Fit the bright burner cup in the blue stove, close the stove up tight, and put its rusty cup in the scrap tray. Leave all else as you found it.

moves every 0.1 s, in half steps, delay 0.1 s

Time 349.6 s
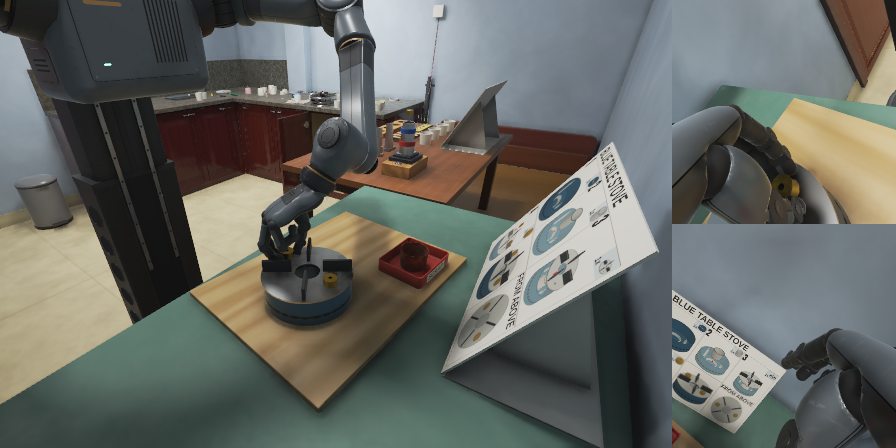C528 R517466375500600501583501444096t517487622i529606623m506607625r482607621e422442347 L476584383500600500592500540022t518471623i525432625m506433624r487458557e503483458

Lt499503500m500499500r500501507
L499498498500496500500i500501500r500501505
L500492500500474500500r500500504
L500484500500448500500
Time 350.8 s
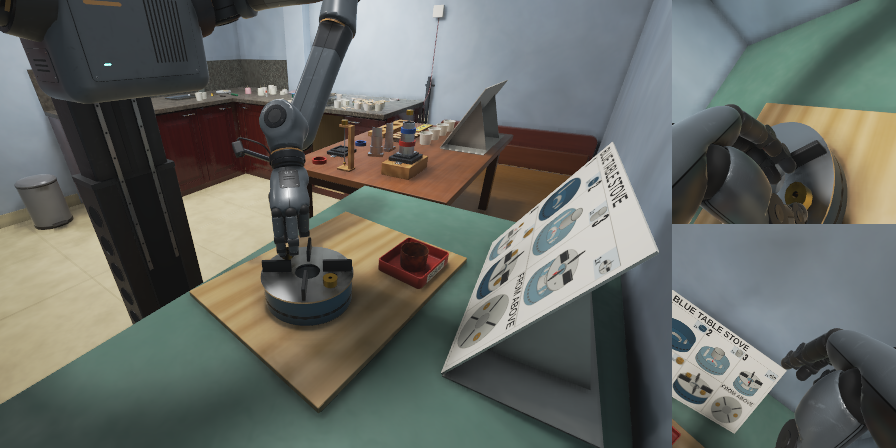C528 R517466375500600501583501444096t517487622i529606623m506607625r482607621e422443347 L476580382499600499459500591028t517476623i526431625m506431624r487460566e504473460

L499500503501380497500
L497500499501380497500e473566437
L498500494501380497500e466564436
L496500495501384497500
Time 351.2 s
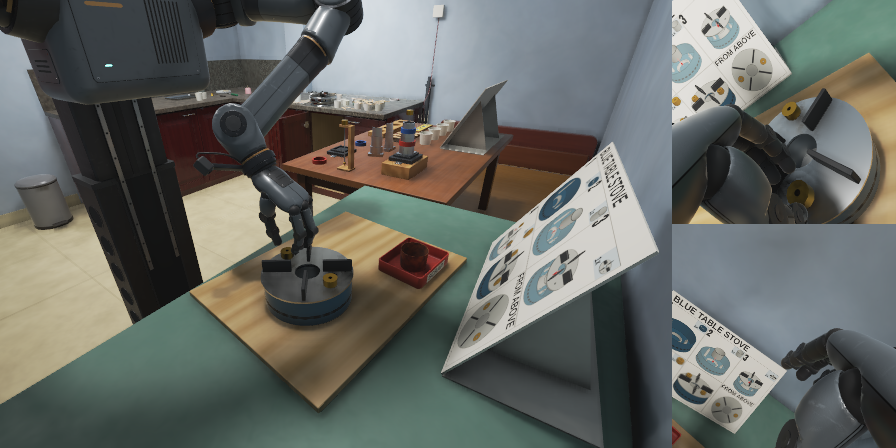C528 R517466376500600501583501444096t517487622i529606623m506607625r482607621e422442347 L476579383499600499403500526028t517476623i526431625m506431624r487460566e499486449

L497502497502404499500e468556458
L498502501502430499500
L498500501502462499500
hold
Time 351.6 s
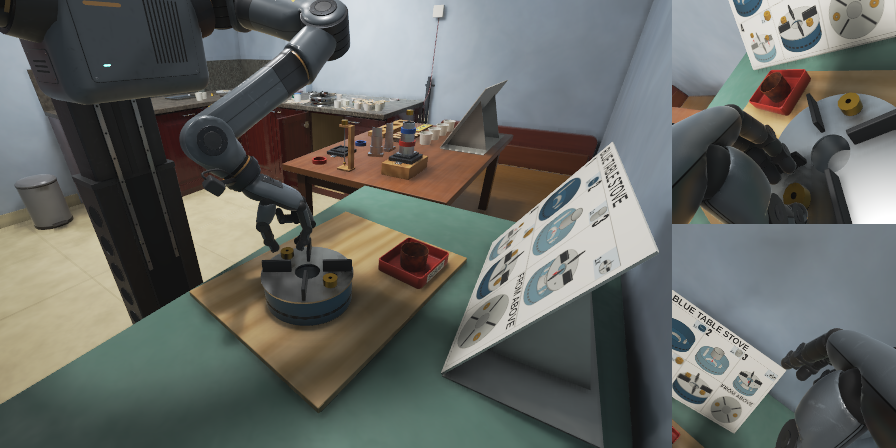C528 R517466375500600501583501444096t517487622i529606623m506607625r482607621e422442347 L476580382500600499406500467028t517476623i526431625m506431624r487460566e495494444

L500500500500498500500
hold
L499504498
L497514499
